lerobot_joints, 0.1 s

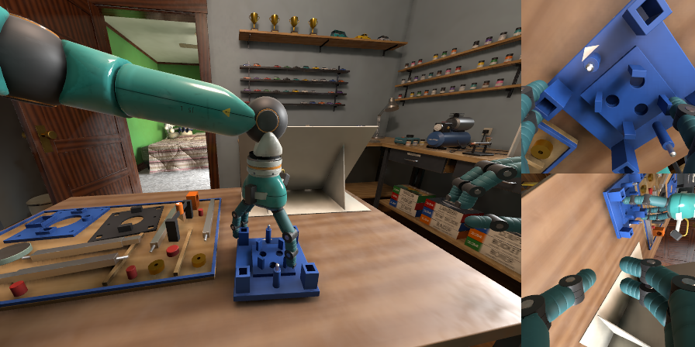R joints 57 65 -45 84 -53 65 107, 516 -187 158, 3 81 -59, 2 59 81, 22, tips 0 -20 146, 12 19 146, -12 19 146. L joints 83 47 -78 95 -99 79 -45, 474 124 48, -1 1 -100, -36 -93 -1, 113, tips 0 65 147, 12 -64 147, -12 -66 147. Torso joints 469. Base. Head 19 17. Camera 197 31 284, 90 32 -30, 33 -94 0
{"right_j1.pos": 57.5, "right_j2.pos": 65.3, "right_j3.pos": -45.0, "right_j4.pos": 84.2, "right_j5.pos": -52.6, "right_j6.pos": 65.1, "right_j7.pos": 106.7, "right_grip.pos": 18, "right_thumb_x.pos": 0.0, "right_thumb_y.pos": -20.4, "right_thumb_z.pos": 145.6, "right_index_x.pos": 11.5, "right_index_y.pos": 18.9, "right_index_z.pos": 146.5, "right_middle_x.pos": -11.5, "right_middle_y.pos": 18.9, "right_middle_z.pos": 146.5, "left_j1.pos": 83.0, "left_j2.pos": 46.9, "left_j3.pos": -78.4, "left_j4.pos": 94.8, "left_j5.pos": -98.8, "left_j6.pos": 78.8, "left_j7.pos": -44.9, "left_grip.pos": 90, "left_thumb_x.pos": 0.0, "left_thumb_y.pos": 65.5, "left_thumb_z.pos": 146.6, "left_index_x.pos": 11.5, "left_index_y.pos": -64.4, "left_index_z.pos": 147.2, "left_middle_x.pos": -11.5, "left_middle_y.pos": -65.7, "left_middle_z.pos": 147.0, "t1.pos": 469.2, "forward.pos": 0.0, "left.pos": 0.0, "turn_left.pos": 0.0, "pan.pos": 19.4, "tilt.pos": 17.2}

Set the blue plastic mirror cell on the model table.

{"right_j1.pos": 57.3, "right_j2.pos": 65.2, "right_j3.pos": -45.1, "right_j4.pos": 84.1, "right_j5.pos": -52.6, "right_j6.pos": 65.1, "right_j7.pos": 106.6, "right_grip.pos": 17, "right_thumb_x.pos": 0.0, "right_thumb_y.pos": -20.5, "right_thumb_z.pos": 144.9, "right_index_x.pos": 11.5, "right_index_y.pos": 18.8, "right_index_z.pos": 146.2, "right_middle_x.pos": -11.5, "right_middle_y.pos": 18.8, "right_middle_z.pos": 146.2, "left_j1.pos": 84.7, "left_j2.pos": 46.6, "left_j3.pos": -77.3, "left_j4.pos": 94.9, "left_j5.pos": -96.9, "left_j6.pos": 80.3, "left_j7.pos": -36.6, "left_grip.pos": 78, "left_thumb_x.pos": 0.0, "left_thumb_y.pos": 27.4, "left_thumb_z.pos": 147.5, "left_index_x.pos": 11.5, "left_index_y.pos": -34.3, "left_index_z.pos": 149.2, "left_middle_x.pos": -11.5, "left_middle_y.pos": -35.5, "left_middle_z.pos": 149.8, "t1.pos": 469.9, "forward.pos": 0.0, "left.pos": 0.1, "turn_left.pos": 0.0, "pan.pos": 19.4, "tilt.pos": 17.2}
